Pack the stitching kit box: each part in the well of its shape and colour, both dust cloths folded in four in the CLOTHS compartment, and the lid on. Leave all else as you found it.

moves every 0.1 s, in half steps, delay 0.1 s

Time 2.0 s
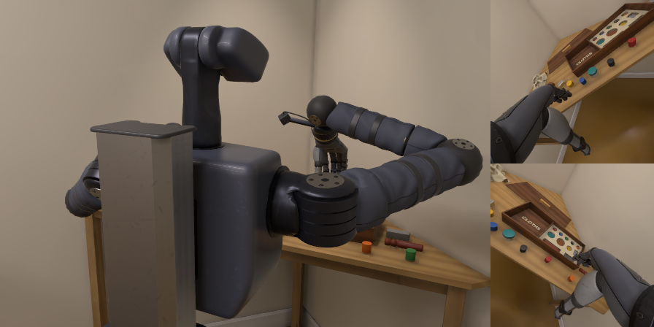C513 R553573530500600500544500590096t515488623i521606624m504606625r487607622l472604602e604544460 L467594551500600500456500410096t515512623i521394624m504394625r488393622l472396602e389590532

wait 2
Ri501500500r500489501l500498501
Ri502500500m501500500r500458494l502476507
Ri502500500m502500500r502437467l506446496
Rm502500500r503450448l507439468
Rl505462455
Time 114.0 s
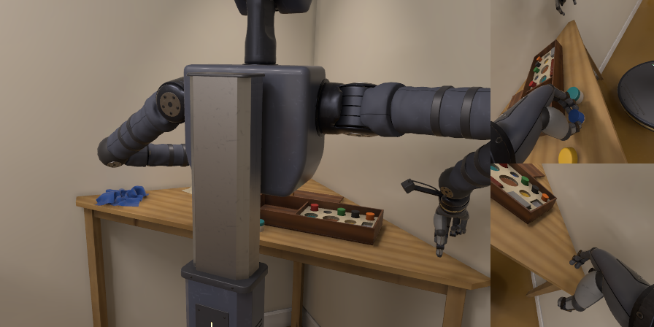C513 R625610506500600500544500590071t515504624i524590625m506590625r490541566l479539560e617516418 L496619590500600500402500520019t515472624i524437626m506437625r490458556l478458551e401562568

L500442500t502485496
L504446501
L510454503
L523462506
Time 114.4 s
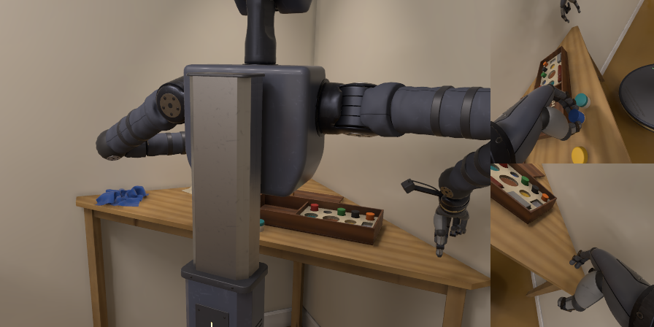C513 R625610506500600500544500590071t515504624i524590625m506590625r490541566l479539560e617516418 L497607590500600500402500520019t515471624i524437625m507437625r490457556l478458551e400559571

L536476511
L547490514
L554496514
L557498514
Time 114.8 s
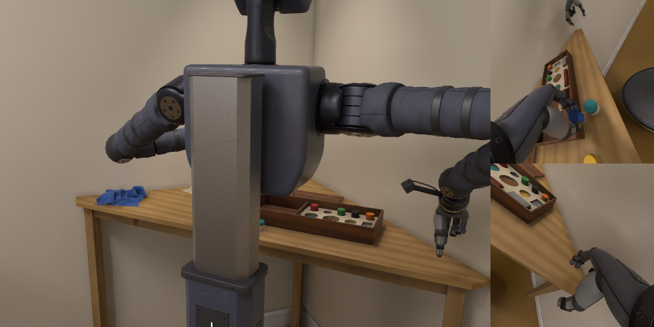C513 R625610506500600500544500590071t515504624i524590625m506590625r490541566l479539560e617516418 L505603593500600500402500520019t515471624i524437625m507437625r490457556l478458551e410565576

L558500515
L557500516
L557498516
L557500514
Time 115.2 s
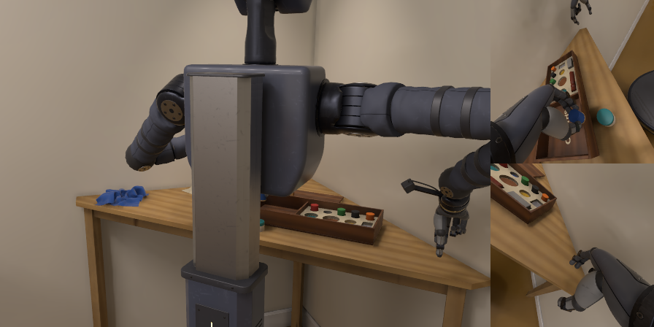C513 R625610506500600500544500590071t515504624i524590625m506590625r490541566l479539560e617516418 L517603595500600500402500520019t515471624i524437625m507437625r490457556l478458551e420570580

L557500514
L557500516
L558498515
L558498515
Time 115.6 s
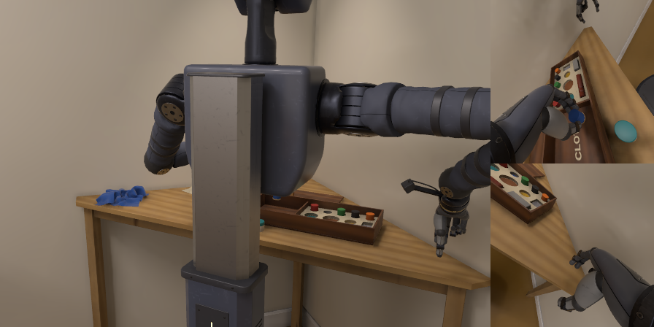C513 R625610506500600500544500590071t515504624i524590625m506590625r490541566l479539560e617516418 L529603599500600499402500520019t515471624i524437625m507437625r490457556l478458551e433574585

L556500515
L556500515
L558500515
L558500515
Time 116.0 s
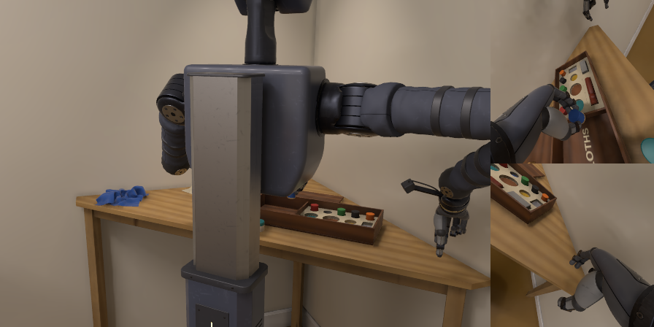C513 R625610506500600500544500590071t515504624i524590625m506590625r490541566l479539560e617516418 L542603602500600499402500520019t515471624i524437625m507437625r490457556l478458551e446575588

L556498515
L556498515
L558500515
L558500515
